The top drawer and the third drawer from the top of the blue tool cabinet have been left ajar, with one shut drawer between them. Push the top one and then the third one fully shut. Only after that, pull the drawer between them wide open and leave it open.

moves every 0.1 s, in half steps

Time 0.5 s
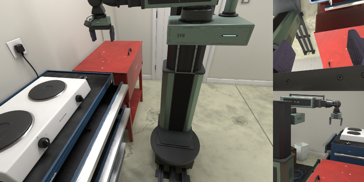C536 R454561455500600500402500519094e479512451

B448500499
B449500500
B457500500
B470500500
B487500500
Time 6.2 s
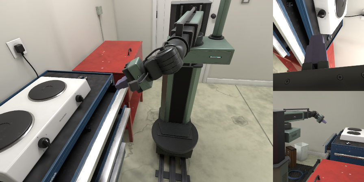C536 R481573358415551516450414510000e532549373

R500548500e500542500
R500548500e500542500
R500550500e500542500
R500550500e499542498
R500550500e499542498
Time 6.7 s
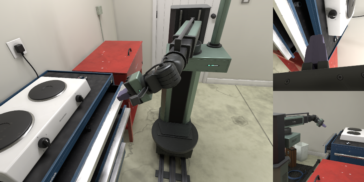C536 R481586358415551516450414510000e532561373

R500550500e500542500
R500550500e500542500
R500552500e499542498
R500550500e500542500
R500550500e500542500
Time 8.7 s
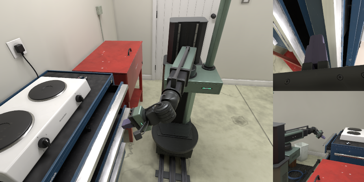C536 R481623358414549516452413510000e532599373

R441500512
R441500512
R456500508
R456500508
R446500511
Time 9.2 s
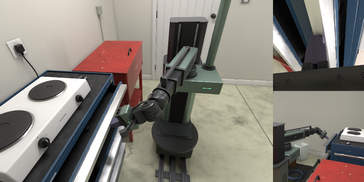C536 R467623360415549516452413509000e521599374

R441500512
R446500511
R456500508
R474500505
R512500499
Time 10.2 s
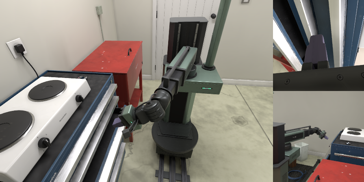C536 R473623359414549516452413509000e526599374

R532502493
R510500497
hold
R500500500
hold
R500506500e500506500
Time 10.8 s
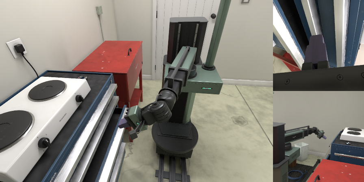C536 R477623358414549516452413510000e529599373

R500516500e500516500
R500528500e500528500
R500540500e500536500
R500548500e497542500
R500556500e497544500
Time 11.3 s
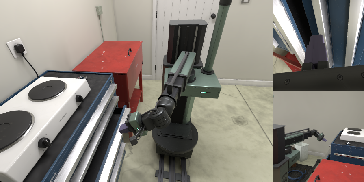C536 R477633358415550516451413510000e529607373

R500554500e497542500
R500552500e497542500
R500550500e500542500
R500552500e500542500
R500550500e500542500
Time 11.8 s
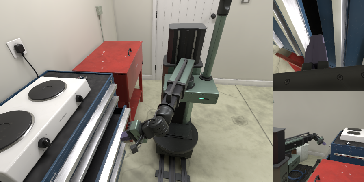C536 R477646358415551516450414510000e529620373

R500548500e500542500
R500550500e500542500
R500552500e500542500
R500550500e500542500
R500548500e500542500
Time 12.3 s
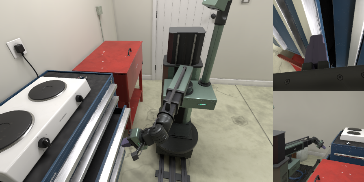C536 R477657358415551516450414510000e529632373

R500550500e500542500
R500550500e500542500
R500544500e502542499
R500536500e504542499
R500524500e502528499
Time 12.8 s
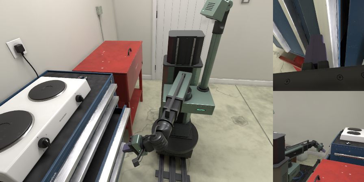C536 R477669358414549516452413510000e529645373

hold
hold
hold
hold
R482500503
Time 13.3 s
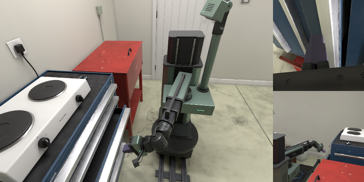C536 R477670358414549516452413510000e529646373

R468500507
R463500508
R463500508
R456500508
R446500511
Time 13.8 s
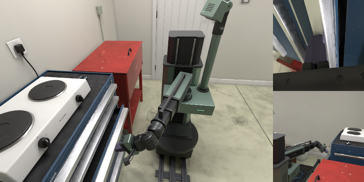C536 R465670361414549516452413509000e521646374

R443500511
R447500510
R458500507
R472500506
R486500505
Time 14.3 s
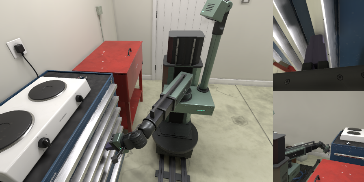C536 R454670363415549516452413510000e510646375

hold
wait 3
R500500497
hold
hold
hold
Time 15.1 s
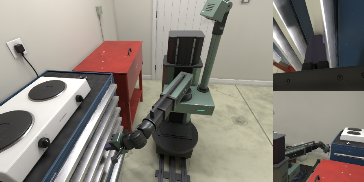C536 R454670363415549516452413510000e510646375

R519478495504500515540
R535456493506500528540
R534448495507500532540
R519446495505500534540
R503444498505500534540
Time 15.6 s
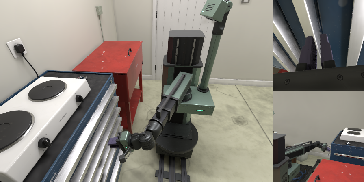C536 R460661362407531518469405506010e519646374

R491442502507500535537
R478442504507500535500
R468444507507500532500
R460464508506500521500
R459486509502500509485
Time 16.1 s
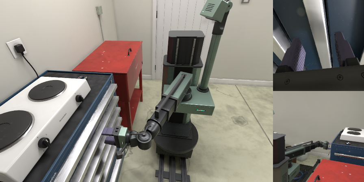C536 R454646363402501519499400500055e515646375

R466496508
R476498505
R487500503
hold
hold
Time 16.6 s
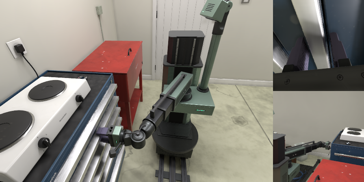C536 R448646364402500519500400500040e510646375

R500500500500500500460
hold
hold
hold
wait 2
R512500499
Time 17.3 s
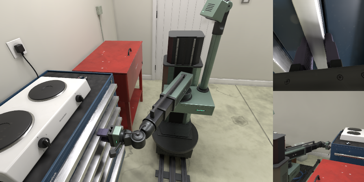C536 R448646364402500519500400500024e510646375

R526500495
R548500491
R575500486
R598500480
R607500479
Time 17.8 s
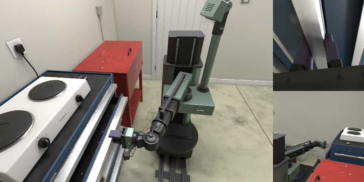C536 R465646360402500519500400500024e522646374

R607500479
R606500477
R606500477
R606500477
R606500477
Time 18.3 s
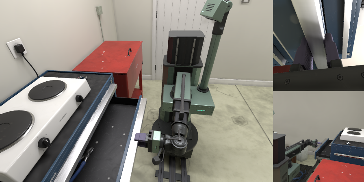C536 R495646355402500520500400500024e547646370

R606500477
R606500477
R606500477
R606500477
R604500478
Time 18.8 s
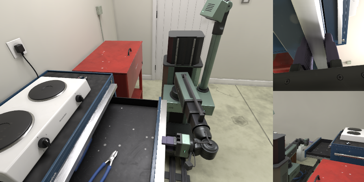C536 R522646350402500520500400500024e571646365

R584500481
R562500485
R540500490
R527500492
R512500496
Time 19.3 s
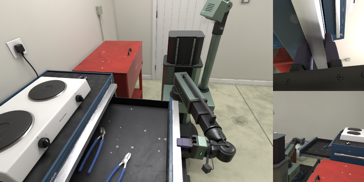C536 R538646347402500520500400500024e584646362

hold
hold
R500500500500500500500
hold
hold
hold
R500500500500500500512
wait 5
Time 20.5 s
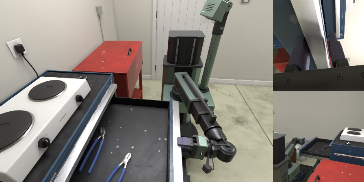C536 R538646347402500520500400500036e584646362

R508500497500498500540
R524500492500492500540
R545500486500486500540
R565500483500484500530
R574500481500484500500
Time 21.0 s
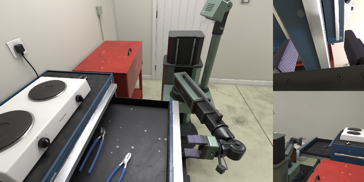C536 R550646343400500510500400500091e592646363

R572500485500484500500
R558500491500486500500
R539500495500490500500
R520502497
R509500498500498500500
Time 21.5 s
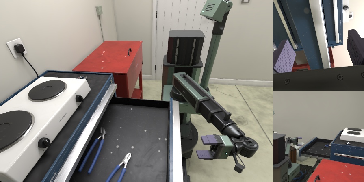C536 R561646342400500501500400500094e604646365

R502500499
hold
hold
hold
hold
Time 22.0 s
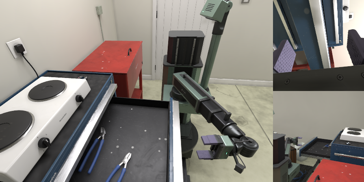C536 R562646341400500500500400500094e604646365

hold
hold
hold
hold
hold
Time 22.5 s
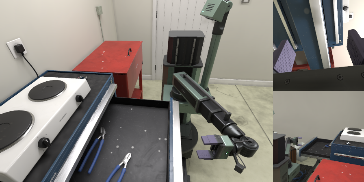C536 R562646341400500500500400500094e604646365

done
